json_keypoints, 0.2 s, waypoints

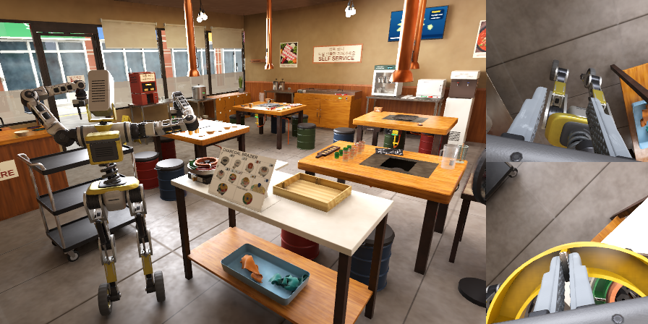R 284 -463 368, 32 -1 -95, -1 -100 0, 7. L 314 138 456, 0 0 -100, 0 -100 0, 46. Base. Camera -1891 -266 798, 90 -28 -33, -30 -95 -3
{"right": {"points": [245.9, -461.6, 481.3, 284.1, -448.8, 367.5, 283.8, -476.2, 367.6]}, "left": {"points": [313.3, 138.5, 575.9, 313.8, 105.4, 456.0, 313.6, 171.0, 455.8]}, "base": [0.0, 0.0, 0.000]}

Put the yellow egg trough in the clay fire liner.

{"right": {"points": [246.7, -461.8, 481.7, 284.6, -452.5, 367.8, 284.4, -472.8, 367.9]}, "left": {"points": [313.6, 138.7, 575.9, 314.8, 105.3, 456.1, 313.7, 170.9, 455.7]}, "base": [114.9, -15.3, -0.261]}
